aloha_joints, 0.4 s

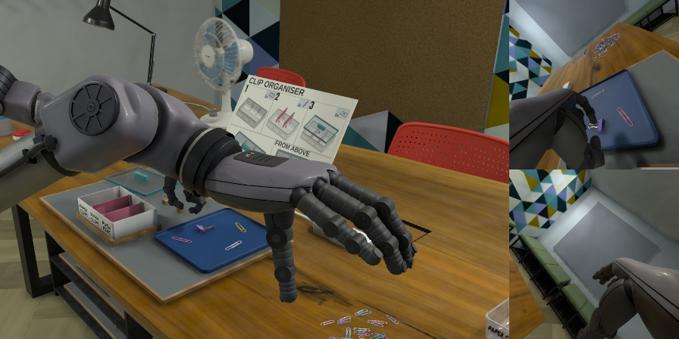R joints 25 0 95 150 55 -160, 691 -244 335, 47 -31 -82, 79 -27 55, 96, tips 15 -12 123, 26 105 124, 5 106 125, -16 106 122, -40 102 103. L joints -8 30 89 47 -46 -32, 428 428 59, 5 4 -100, -92 39 -3, 9, tips 15 -29 108, 22 -63 109, 5 -43 74, -11 -40 66, -27 -37 59. Torso joints 566. Base. Camera 636 -648 589, -5 93 -37, 100 5 0
[-0.135, 0.532, 1.557, 0.828, -0.799, -0.560, 0.10, 0.015, -0.029, 0.108, 0.022, -0.063, 0.109, 0.005, -0.043, 0.074, -0.011, -0.040, 0.066, -0.027, -0.037, 0.059, 0.437, -0.001, 1.657, 2.614, 0.959, -2.793, 1.00, 0.015, -0.012, 0.123, 0.026, 0.105, 0.124, 0.005, 0.106, 0.125, -0.016, 0.106, 0.122, -0.040, 0.102, 0.103, 0.566, 0.000, 0.000, 0.000]

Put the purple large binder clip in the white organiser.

[0.119, 0.532, 1.268, 1.093, -1.034, -1.060, 0.10, 0.016, -0.028, 0.108, 0.023, -0.063, 0.109, 0.005, -0.043, 0.074, -0.011, -0.040, 0.066, -0.027, -0.037, 0.058, 0.437, -0.001, 1.657, 2.616, 0.959, -2.793, 1.00, 0.015, -0.012, 0.123, 0.026, 0.105, 0.124, 0.005, 0.106, 0.125, -0.016, 0.106, 0.122, -0.040, 0.102, 0.103, 0.566, 0.000, 0.000, 0.000]
